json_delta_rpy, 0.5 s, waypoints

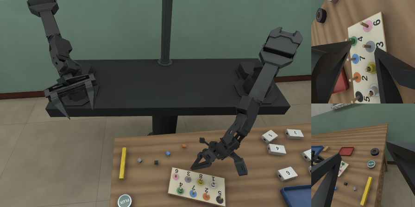R 430 -285 1107, 85 43 -29, 44 -90 -6, 66. L 500 76 880, 30 -65 -70, -57 46 -68, 34. Camera 791 -69 1525, -68 1 -73, 1 100 0

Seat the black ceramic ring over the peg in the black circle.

{"right": {"position": {"x": 0.1, "y": 0.0, "z": -0.2}}, "left": {"position": {"x": -28.1, "y": -56.7, "z": -5.7}, "rotation": {"roll": 24.4, "pitch": -25.4, "yaw": -50.8}}}
